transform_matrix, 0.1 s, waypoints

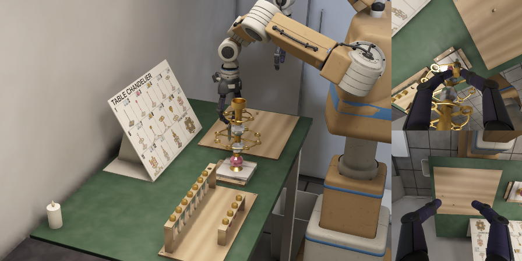R 341 -251 263, 0 0 -100, -1 100 0, 60, tips 0 -39 146, 0 38 147. L 423 69 163, -5 4 -100, -51 -86 -1, 12, tips 0 15 146, 0 -15 146. Base. Camera -62 1595 934, 33 -83 -45, -93 -37 0
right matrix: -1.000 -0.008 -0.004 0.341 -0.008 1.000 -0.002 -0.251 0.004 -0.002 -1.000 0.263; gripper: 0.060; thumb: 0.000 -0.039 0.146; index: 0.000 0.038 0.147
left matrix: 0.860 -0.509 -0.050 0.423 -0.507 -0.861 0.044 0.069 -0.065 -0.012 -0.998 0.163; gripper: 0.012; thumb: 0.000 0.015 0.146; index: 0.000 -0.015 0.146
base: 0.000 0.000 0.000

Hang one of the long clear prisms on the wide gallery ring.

right matrix: -1.000 -0.007 -0.003 0.340 -0.007 1.000 0.002 -0.250 0.003 0.002 -1.000 0.263; gripper: 0.061; thumb: 0.000 -0.040 0.146
left matrix: 0.859 -0.509 -0.065 0.423 -0.507 -0.861 0.034 0.069 -0.073 0.004 -0.997 0.151; gripper: 0.001; thumb: 0.000 0.005 0.143; index: 0.000 0.000 0.140
base: 0.000 -0.001 0.000
